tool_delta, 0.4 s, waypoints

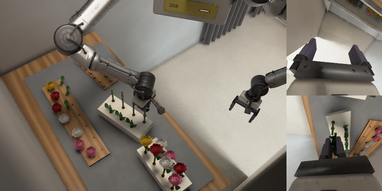R 25 1077 629, 0 100 0, -61 0 -79, 15. L 494 1174 655, -21 94 -27, -79 0 61, 94. Base. Camera 2131, 2 84 54, 100 -2 0

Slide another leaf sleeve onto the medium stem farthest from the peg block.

R502495498500500499495 L500500500500500500500 B500500500
